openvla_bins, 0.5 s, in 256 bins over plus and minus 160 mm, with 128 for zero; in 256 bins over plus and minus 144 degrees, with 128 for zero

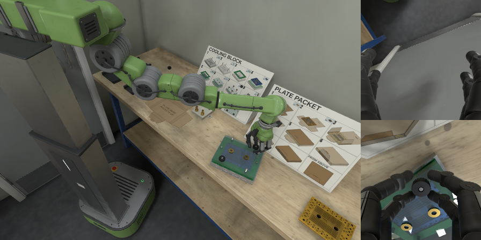R 344 124 951, -1 70 71, 41 65 -64, 19, tips 18 -18 146, 18 17 146, -18 18 146, -18 -17 146. L -849 -130 1307, 0 70 71, -93 25 -25, 126, tips 18 74 147, 18 -74 147, -18 -74 147, -18 74 147. Base. Camera 832, 0 -70 -71

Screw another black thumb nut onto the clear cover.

129 125 125 128 129 129 13 128 134 128 128 122 128 128 122 128 128 134 128 128 128 128 128 128 128 255 128 128 128 128 128 128 128 128 128 128 128 128 128 128 128
